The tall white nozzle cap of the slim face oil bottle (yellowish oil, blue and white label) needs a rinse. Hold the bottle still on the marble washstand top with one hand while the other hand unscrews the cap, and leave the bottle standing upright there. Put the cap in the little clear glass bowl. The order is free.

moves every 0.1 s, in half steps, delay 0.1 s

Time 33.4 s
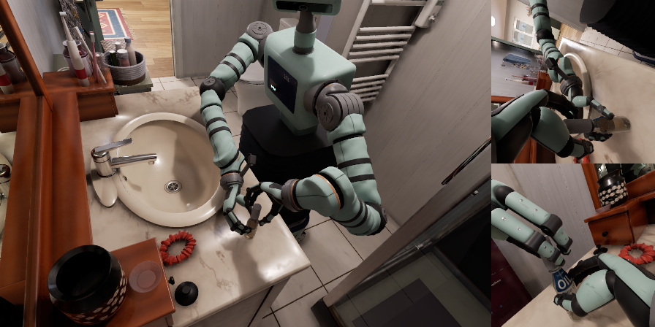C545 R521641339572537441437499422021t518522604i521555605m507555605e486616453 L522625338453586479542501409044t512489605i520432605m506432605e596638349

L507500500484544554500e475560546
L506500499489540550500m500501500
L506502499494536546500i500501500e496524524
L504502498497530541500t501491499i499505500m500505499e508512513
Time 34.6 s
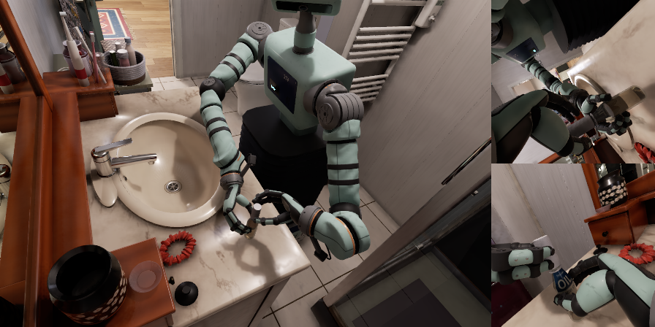C545 R521641339572537441437499422021t518522604i521555605m507555605e486616453 L523624339409542502498500400035t513484604i520437605m505437606e593649359

Lt500496500i500505500m500505500
L502498501t500497500
Li500505500m500505500
Lt500497500i500505500m500505500
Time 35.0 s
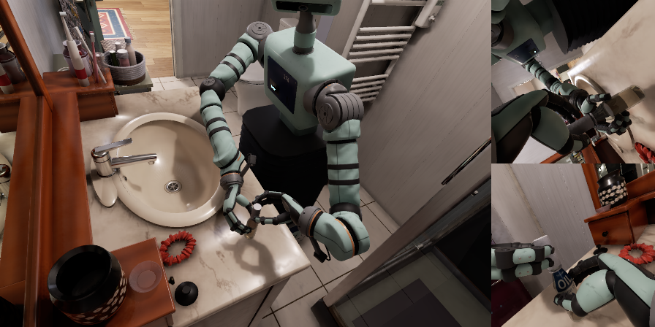C545 R521641339572537441437499422021t518522604i521555605m507555605e486616453 L523624338409542502497500400024t513479604i520442605m505442605e593648358

Lt500497500i500505500m500505500
Lt500497500i500505500m500505500
Lt500496500i500505500m500505500
Li500501500m500506500
Lt500497499i499503499m500502499
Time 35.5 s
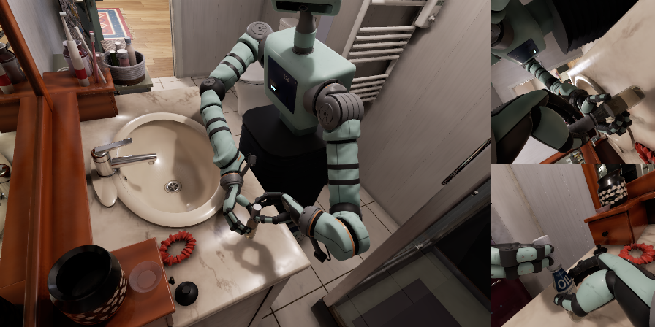C545 R521641339572537441437499422021t518522604i521555605m507555605e486616453 L523624339409542502497500400016t513477605i520447606m506448606e593648358

Lt501490497i499506498m499505497
Lt501483494i498509497m499508495
Lt501482494i499509497
Li499510497m500509496
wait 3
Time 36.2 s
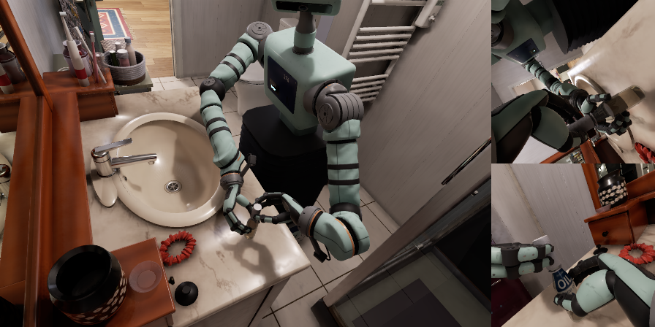C545 R521641339572537441437499422021t518522604i521555605m507555605e486616453 L523624339409542502498500400014t513475604i521448605m506449605e593648358

L502498501498494499500t503474489i497515494m499514493
L502498501498490499500t504466483i496519492m499517491
L502498504500482500500
L502496504500476500500t504465482i496520491m500518490
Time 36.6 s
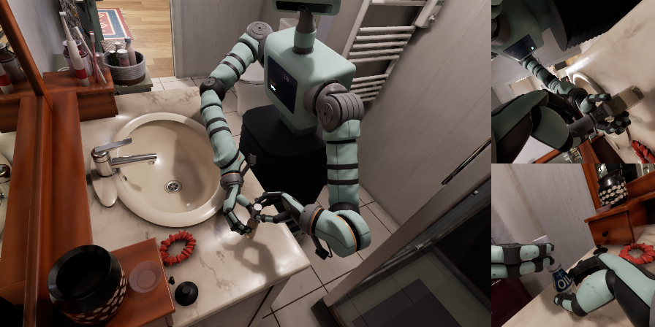C545 R521641339572537441437499422021t518522604i521555605m507555605e486616453 L523624338410543497503499400012t513474604i519449605m502450605e593649359

L501494506500472500500m504517491
L499496504500472500500
L501498503500482500500i491516492m502515492
hold
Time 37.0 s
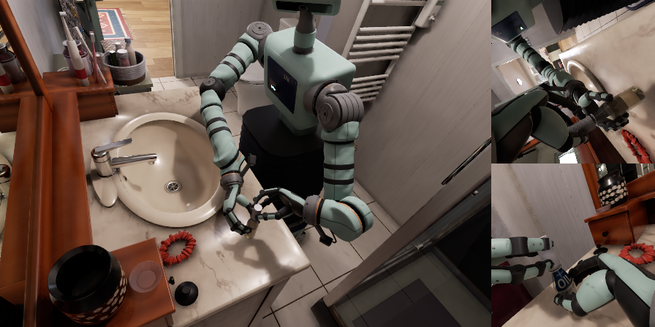C545 R521641339572537441437499422021t518522604i521556605m507556605e486616453 L523624339412543479524500403012t512476605i524452604m502452604e592655366

Lt506462479i493516493
hold
hold
Lt506463481i493518492
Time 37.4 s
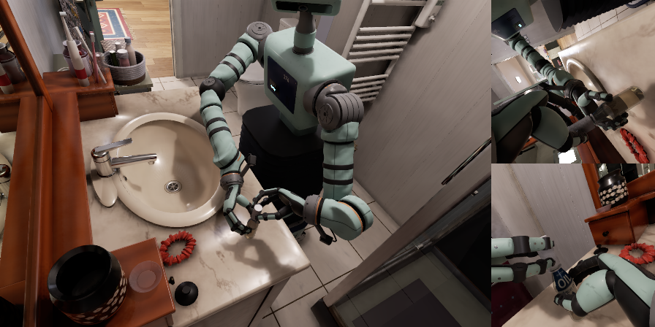C545 R521641339572537442437499422021t518522604i521556605m507556605e486616453 L523624339412543478524500403012t513476604i525451605m502452604e592655366

L502498501499492502500
L501498503499480502500e482518524
L501496506499474502500
L500494507499472502500
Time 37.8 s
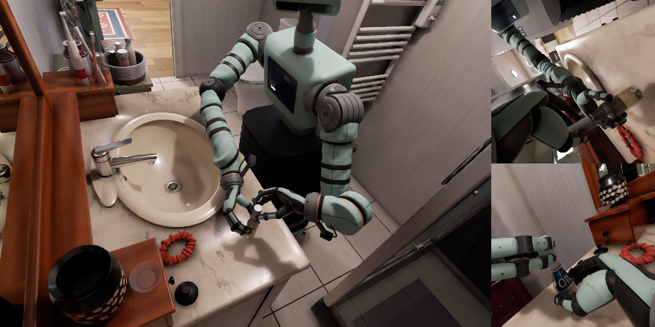C545 R521641339572537442437499422021t518522604i521556605m507556605e486616453 L523624339415542470533500406012t511476604i518450605m501451604e590657369

L499494504500478500500
L501494503
Lt506463480i499518492m503516491
hold
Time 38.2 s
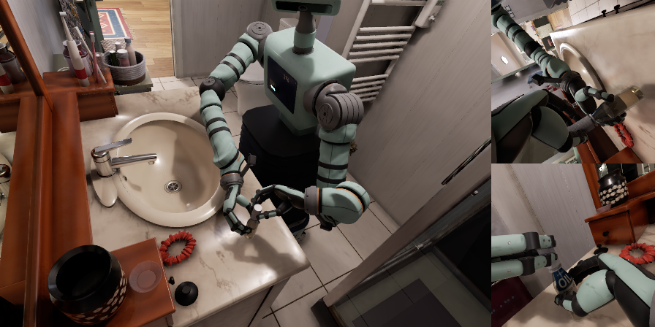C545 R521641339572537442438499422021t518522604i521556605m507556605e486616453 L523624339419542460544499410012t512476604i518450605m502451605e588660373

hold
Rt501536482 L499494504502488501500
L500492507502476501500e474516528
L500492507501470503500e468518534
L498494506499470502500m502515492e472516532
